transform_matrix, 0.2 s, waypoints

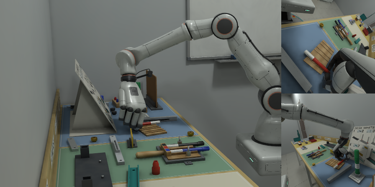R 645 -67 6, 24 -21 -95, -31 91 -28, 1, tips 24 49 155, 26 80 158, 9 61 105, -14 57 94, -31 55 85. Base. Camera 683 1458 483, -5 -98 -21, -100 6 -3
matrix: -0.919 -0.311 0.241 0.645 -0.362 0.909 -0.208 -0.067 -0.155 -0.279 -0.948 0.006; gripper: 0.001; thumb: 0.024 0.049 0.155; index: 0.026 0.080 0.158; middle: 0.009 0.061 0.105; ring: -0.014 0.057 0.094; little: -0.031 0.055 0.085
base: 0.000 0.000 0.000

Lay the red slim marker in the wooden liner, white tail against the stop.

matrix: -0.919 -0.312 0.242 0.645 -0.363 0.908 -0.208 -0.067 -0.155 -0.279 -0.948 0.006; gripper: 0.000; thumb: 0.025 0.051 0.153; index: 0.027 0.077 0.155; middle: 0.009 0.062 0.103; ring: -0.014 0.057 0.091; little: -0.030 0.056 0.083
